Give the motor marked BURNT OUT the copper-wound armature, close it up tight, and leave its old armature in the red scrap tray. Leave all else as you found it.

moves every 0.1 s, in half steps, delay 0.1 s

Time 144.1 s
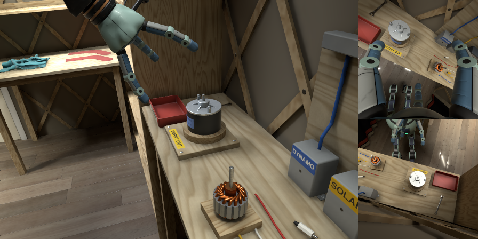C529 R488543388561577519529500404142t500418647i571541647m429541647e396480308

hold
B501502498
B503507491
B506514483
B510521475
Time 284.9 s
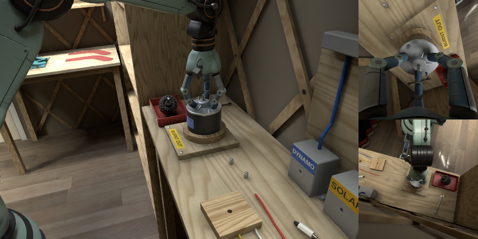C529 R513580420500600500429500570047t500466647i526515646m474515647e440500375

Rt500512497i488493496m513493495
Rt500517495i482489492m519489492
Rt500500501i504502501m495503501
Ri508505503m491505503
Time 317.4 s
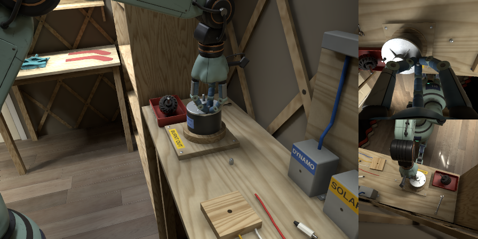C529 R515580410497599510468509406005t500490647i510505646m492505646e439498369

hold
R500496500t500508495i490494494m509493494
R500490500500492500500t500503498i496498498m503498498
R500486500502452496500t500499500i501501500m499501500
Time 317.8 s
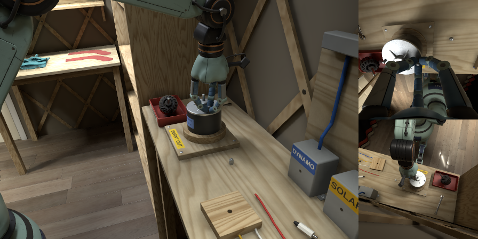C529 R515580410497599510469509405006t500489647i510505646m491505647e439498369

R500484500503408490500t500497500i503502500m497502500
R500490500503388486500t500496500i504502500m497502500
R500498500503386488500t500496500i503501500m497502500
R500502500503384488500
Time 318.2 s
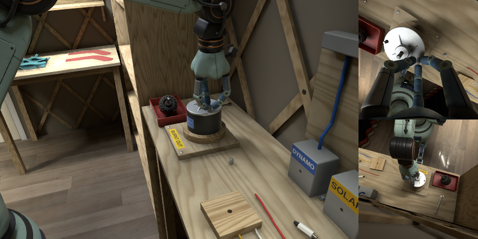C529 R515577410498599510543510410013t500485647i513507647m488507647e439497368

R500502500503384488500
R500500500503386488500
R500500500505384488500m499500500
R500500500505384488500
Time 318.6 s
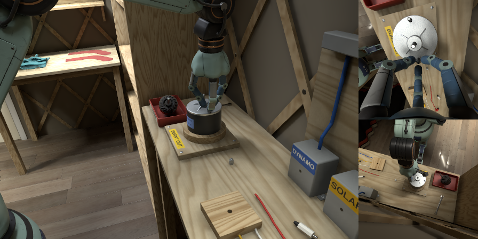C529 R515577410497599510597505476015t500484647i514507647m487507646e439498368

R500500500503384486500
R500500500503386486500
R500500500503386488500
R500500500503382488500
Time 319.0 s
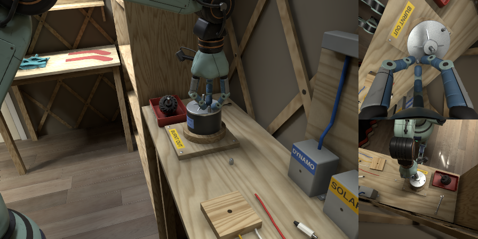C529 R515577410498599510581496558015t500484647i514507647m486507647e439497368

R500500500503384488500
R500500500503384488500
R500500500503386488500
R500500500503384486500
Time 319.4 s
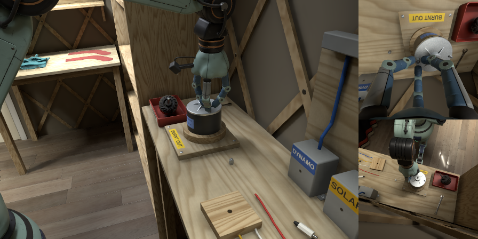C529 R515577410497599510507490599015t500484647i514507647m486507647e439498368

R500500500505384486500
R500500500503384488500
R500500500503384488500
R500500502503386488500
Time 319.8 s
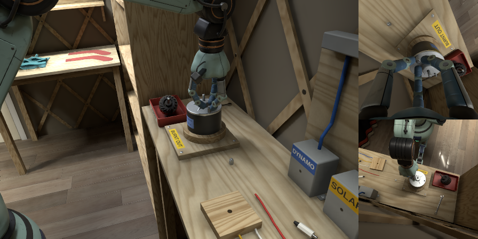C529 R515577410497599510428491569015t500484647i514507647m486507647e439498368

R500502500505386486500
R500506500505386486500
R500508500503394488500
R500512500501432492500m500501500
